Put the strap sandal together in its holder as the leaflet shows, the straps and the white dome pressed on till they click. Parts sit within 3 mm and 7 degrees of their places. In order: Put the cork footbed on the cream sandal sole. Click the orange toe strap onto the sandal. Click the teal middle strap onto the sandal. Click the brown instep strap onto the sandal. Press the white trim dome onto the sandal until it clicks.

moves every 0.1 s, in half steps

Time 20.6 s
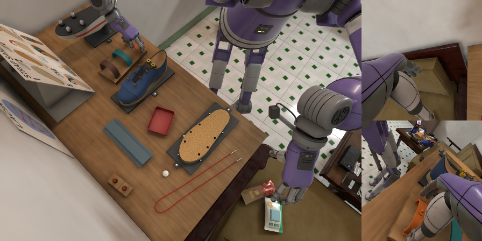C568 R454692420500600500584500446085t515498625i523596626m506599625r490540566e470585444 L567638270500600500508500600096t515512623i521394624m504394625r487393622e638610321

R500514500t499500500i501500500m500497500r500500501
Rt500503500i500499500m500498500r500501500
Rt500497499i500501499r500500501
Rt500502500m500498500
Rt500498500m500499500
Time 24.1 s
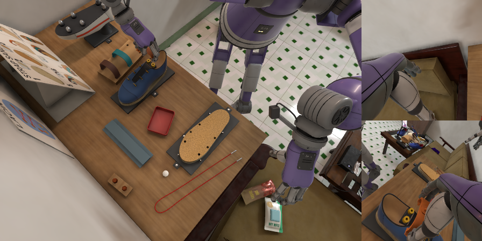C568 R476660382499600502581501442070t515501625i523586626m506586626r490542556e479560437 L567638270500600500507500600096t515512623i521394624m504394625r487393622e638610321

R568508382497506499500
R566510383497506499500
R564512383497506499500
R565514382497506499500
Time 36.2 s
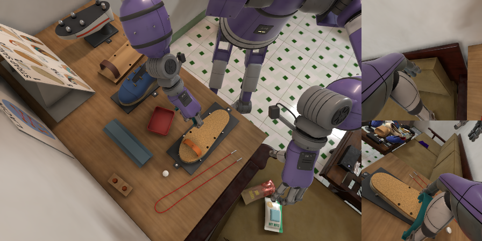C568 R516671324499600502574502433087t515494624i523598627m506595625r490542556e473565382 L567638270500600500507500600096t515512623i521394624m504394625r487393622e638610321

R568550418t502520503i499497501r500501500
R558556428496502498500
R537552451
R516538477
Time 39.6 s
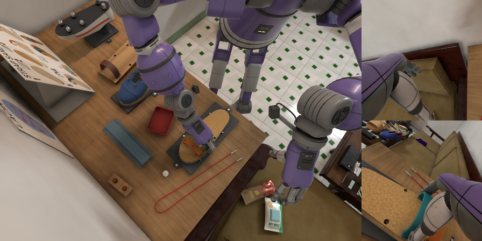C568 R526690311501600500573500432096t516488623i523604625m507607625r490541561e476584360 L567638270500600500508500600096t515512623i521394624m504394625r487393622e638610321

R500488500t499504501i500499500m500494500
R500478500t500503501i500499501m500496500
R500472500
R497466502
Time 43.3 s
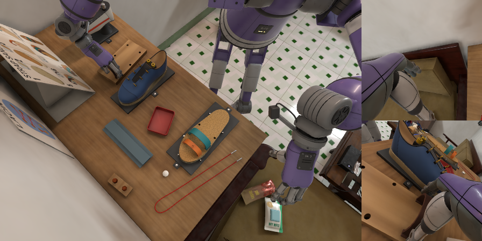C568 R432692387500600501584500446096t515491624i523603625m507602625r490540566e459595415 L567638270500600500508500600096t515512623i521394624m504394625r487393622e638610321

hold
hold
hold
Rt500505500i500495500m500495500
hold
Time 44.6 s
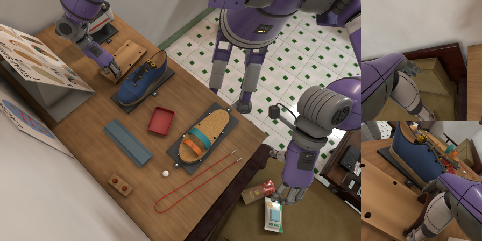C568 R432692387500600501584500446079t515500624i523594625m506594625r490540565e459595415 L567638270500600500508500600096t515512623i521394624m504394625r487393622e638610321

Rt501519501r500500497
Ri500490501m500490500r500500497
Rt501518500
Rr500500497
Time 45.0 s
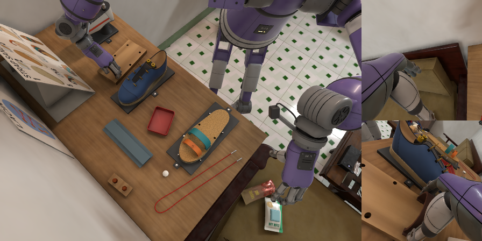C568 R432692387500600501584500446078t515501625i524593626m507593625r490540561e459595415 L567638270500600500508500600096t515512623i521394624m504394625r487393622e638610321

hold
R500496500r500501497
R500484500
R500472500
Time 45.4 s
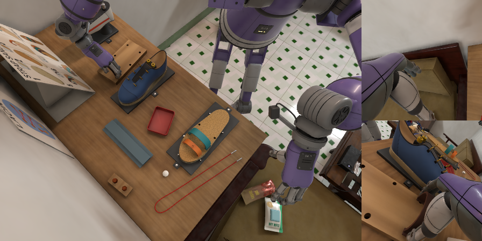C568 R432691387500600501584500446078t515501625i524593626m507593625r490541558e459594416 L567638270500600500508500600096t515512623i521394624m504394625r487393622e638610321

R500466500r500501498
R502454499
R505436497
R518418491i499491500r500501499e521436524
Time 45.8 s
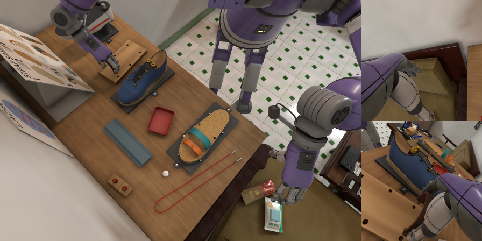C568 R432681387500600501584501446078t515501625i524593626m507593625r490542556e461586418 L567638270500600500508500600096t515512623i521394624m504394625r487393622e638610321

R534402479500502500500
R555404463500504500500
R575420450500504500500
R590446440499504498500
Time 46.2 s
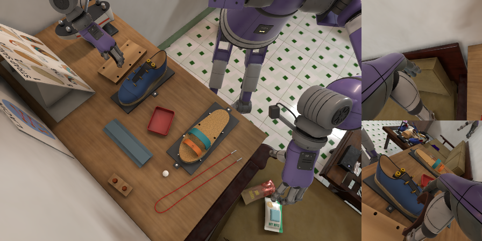C568 R443662380499600501583502444077t515500625i523593625m507593625r490543555e468569422 L567638270500600500507500600096t515512623i521394624m504394625r487393622e638610321

R598466434499504498500
R603484431499506498500
R603498431499506498500
R606508432499506498500
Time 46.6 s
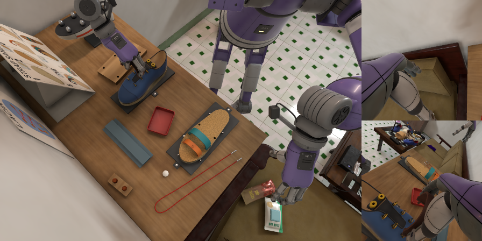C568 R465657365499600501581502441077t515500625i523593625m507593625r490543555e473559420 L567638270500600500507500600096t515512623i521394624m504394625r487393622e638610321

R605516430
R605520430499504498500
R603524431499506498500
R601526432497506499500
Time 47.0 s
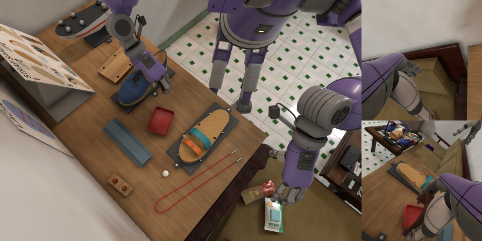C568 R488661351499600502579502438077t515500625i523593625m507593625r490543555e473558411 L567638270500600500508500600096t515512623i521394624m504394625r487393622e638610321

R603528431496506498500
R603528431496506498500
R600530430499506498500
R599532432499506498500
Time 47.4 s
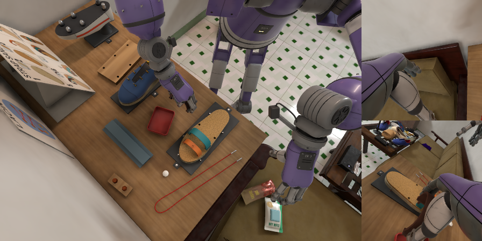C568 R510667336499600502576502435077t515500625i523593625m507593625r490543555e472561391 L567638270500600500508500600096t515512623i521394624m504394625r487393622e638610321

R600536430497506499500
R592544436497506499500
R582552443496506498500
R562552456
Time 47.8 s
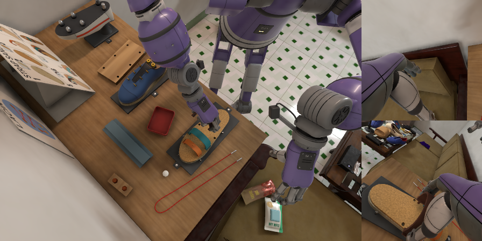C568 R530677323499600502574502433077t515500625i523593625m507593625r490543555e478569367 L567638270500600500507500600096t515512623i521394624m504394625r487393622e638610321

R531542474
R511528488
R499512496
R499504498499502498500
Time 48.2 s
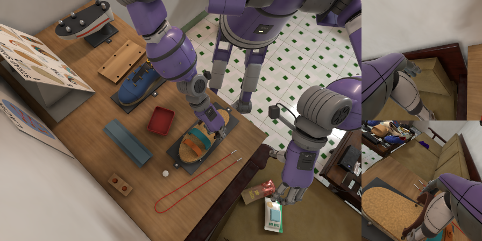C568 R535683320500600501574501432077t515500625i523593625m507593625r490543555e479576361 L567638270500600500508500600096t515512623i521394624m504394625r487393622e638610321

hold
hold
Rt502519500i499491501m499491499
R498500501
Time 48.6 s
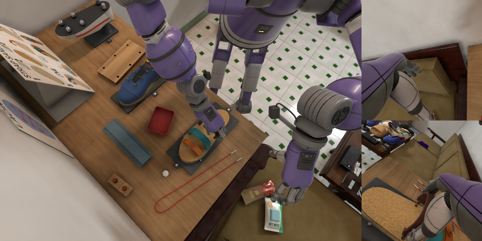C568 R535683320500600501573500432077t516500625i523593625m507593625r490543555e478577361 L567638270500600500508500600096t515512623i521394624m504394625r487393622e638610321

R497508502498500501500
R497514502497500502500
R497518502497500502500
R498518501
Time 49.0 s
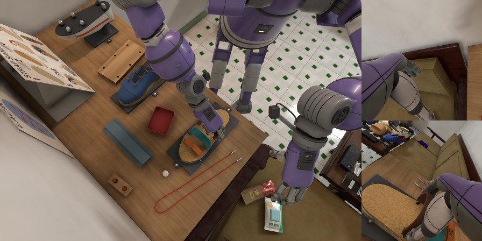C568 R534685320499600499573500432077t517501625i523593625m506593625r490543555e477579361 L567638270500600500508500600096t515512623i521394624m504394625r487393622e638610321

R500518500t499518501
R500518500
R500518500
R498520501e502516492
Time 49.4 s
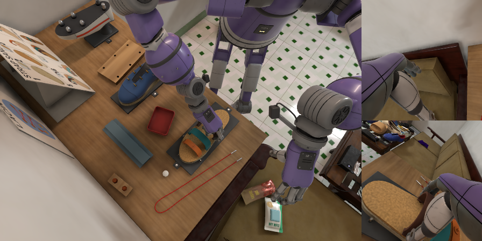C568 R534689320499600498573499432078t516500625i523593625m506592624r490543555e476583361 L567638270500600500508500600096t515512623i521394624m504394625r487393622e638610321

R497524499
R498524501
hold
R497522502
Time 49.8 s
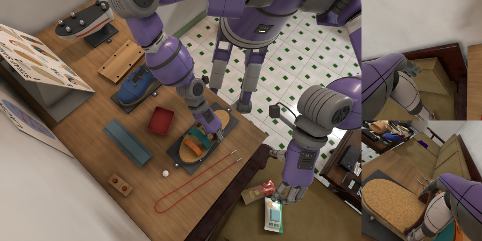C568 R535691320500600498573499432078t515500625i523593625m506593624r490543555e476585360 L568638270500600500508500600096t515512623i521394624m504394625r487393622e638610321

hold
hold
R497500502t500515501i500493501m500493501
R497490502t500505500i500498500m500498500
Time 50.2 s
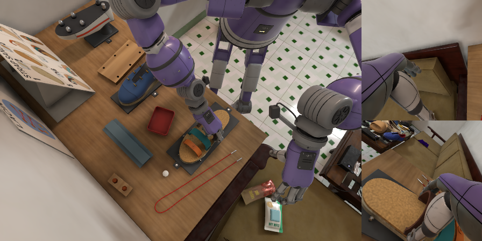C568 R534691320499600498573500432078t515500625i523594625m506594625r490543555e477584359 L567638270500600500507500600096t515512623i521394624m504394625r487393622e638610321

R498490501t500499500i499500500m500500499
Rt500498500i500501500m500500499
R500496500t500498500i500501500m500501500
Rt500498500i500502500m500502500
